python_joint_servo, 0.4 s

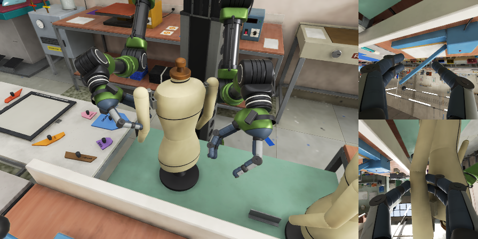R joints -23 38 82 38 -63 -147, 641 204 335, -20 83 -52, -97 -24 -1, 25, tips 0 -22 144, 12 21 146, -12 21 146. L joints 31 22 115 -2 -77 -117, 641 469 333, 74 -20 -65, 26 97 0, 55, tips 0 37 145, 12 -36 146, -12 -36 146. Torso joints 567. Base. Camera 971 550 742, -63 -41 -65, -55 84 1
right.servo_j([-0.394, 0.660, 1.424, 0.662, -1.098, -2.571])
right.gripper.move(0.025)
right.move_thumb(0.000, -0.022, 0.144)
right.move_index(0.012, 0.021, 0.146)
right.move_middle(-0.012, 0.021, 0.146)
left.servo_j([0.534, 0.380, 2.011, -0.036, -1.338, -2.041])
left.gripper.move(0.055)
left.move_thumb(0.000, 0.037, 0.145)
left.move_index(0.012, -0.036, 0.146)
left.move_middle(-0.012, -0.036, 0.146)
torso.move(0.567)
base.move(0.000, 0.000, 0.000)

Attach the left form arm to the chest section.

right.servo_j([-0.398, 0.638, 1.429, 0.668, -1.076, -2.582])
right.gripper.move(0.011)
right.move_thumb(0.000, 0.008, 0.130)
right.move_index(0.012, -0.005, 0.135)
right.move_middle(-0.012, -0.006, 0.134)
left.move_thumb(0.000, 0.036, 0.145)
left.move_index(0.012, -0.037, 0.147)
